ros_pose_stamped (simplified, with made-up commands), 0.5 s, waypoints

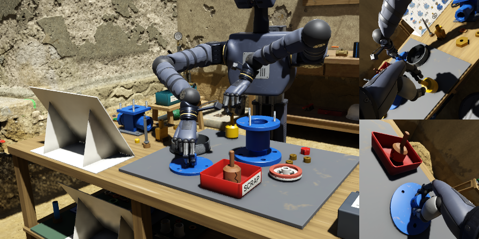R 684 -43 38, 1 1 -100, 95 30 1, 30, tips 14 24 124, 23 69 125, 5 70 125, -10 43 56, -22 42 51. L 334 -27 122, 0 0 -100, -88 47 0, 25, tips 15 -27 124, 23 -67 126, 6 -67 125, -10 -40 66, -22 -39 60. Camera 1776 532 536, -84 -47 -27, -48 88 -5
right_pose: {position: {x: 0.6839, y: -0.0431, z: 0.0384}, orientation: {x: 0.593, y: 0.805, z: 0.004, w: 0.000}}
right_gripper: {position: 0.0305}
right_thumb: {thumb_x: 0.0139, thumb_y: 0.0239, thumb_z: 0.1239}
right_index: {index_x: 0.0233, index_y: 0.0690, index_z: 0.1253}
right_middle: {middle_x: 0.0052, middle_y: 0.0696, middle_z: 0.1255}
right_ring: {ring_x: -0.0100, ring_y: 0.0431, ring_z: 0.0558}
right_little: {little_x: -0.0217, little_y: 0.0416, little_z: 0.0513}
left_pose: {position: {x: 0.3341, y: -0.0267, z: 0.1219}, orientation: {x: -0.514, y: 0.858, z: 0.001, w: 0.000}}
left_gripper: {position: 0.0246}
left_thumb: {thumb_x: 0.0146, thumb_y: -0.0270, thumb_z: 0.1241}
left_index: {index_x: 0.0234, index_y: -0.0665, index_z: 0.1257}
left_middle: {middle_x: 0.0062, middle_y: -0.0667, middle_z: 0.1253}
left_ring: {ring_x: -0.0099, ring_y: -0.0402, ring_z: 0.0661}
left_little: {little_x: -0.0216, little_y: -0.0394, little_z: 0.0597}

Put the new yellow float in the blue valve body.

right_pose: {position: {x: 0.6840, y: -0.0436, z: 0.0391}, orientation: {x: 0.593, y: 0.805, z: 0.003, w: 0.000}}
right_gripper: {position: 0.0160}
right_thumb: {thumb_x: 0.0178, thumb_y: 0.0638, thumb_z: 0.1061}
right_index: {index_x: 0.0211, index_y: 0.0486, index_z: 0.1181}
right_middle: {middle_x: 0.0052, middle_y: 0.0479, middle_z: 0.1160}
right_ring: {ring_x: -0.0102, ring_y: 0.0434, ring_z: 0.0556}
right_little: {little_x: -0.0209, little_y: 0.0406, little_z: 0.0520}
left_pose: {position: {x: 0.3343, y: -0.0268, z: 0.1128}, orientation: {x: -0.515, y: 0.857, z: 0.001, w: 0.001}}
left_gripper: {position: 0.0206}
left_thumb: {thumb_x: 0.0146, thumb_y: -0.0300, thumb_z: 0.1241}
left_index: {index_x: 0.0234, index_y: -0.0615, index_z: 0.1257}
left_middle: {middle_x: 0.0062, middle_y: -0.0628, middle_z: 0.1253}
left_ring: {ring_x: -0.0099, ring_y: -0.0401, ring_z: 0.0661}
left_little: {little_x: -0.0214, little_y: -0.0394, little_z: 0.0598}
